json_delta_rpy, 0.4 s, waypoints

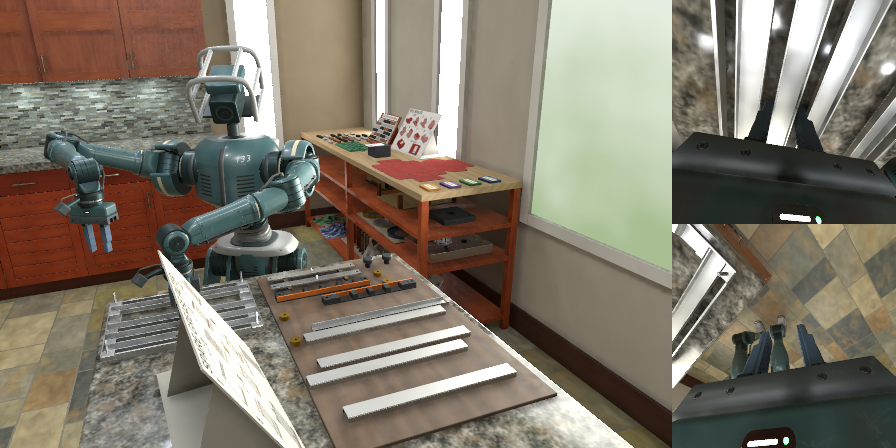R 420 -250 1047, 0 0 -100, -1 -100 0, 36. L 576 58 932, 0 0 -100, -87 -49 0, 31. Base. Camera 1522 617 1524, -93 -19 -33, -18 98 -3

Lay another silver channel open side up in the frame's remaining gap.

{"right": {"position": {"x": -0.5, "y": -0.2, "z": -0.1}, "rotation": {"roll": 0.4, "pitch": 0.0, "yaw": -0.1}}, "left": {"position": {"x": 0.0, "y": 0.1, "z": 8.0}, "rotation": {"roll": -0.2, "pitch": 0.0, "yaw": 0.0}, "grip": 0.40}, "base": {"forward": -0.1, "left": 0.1, "turn_left": 0.0}}
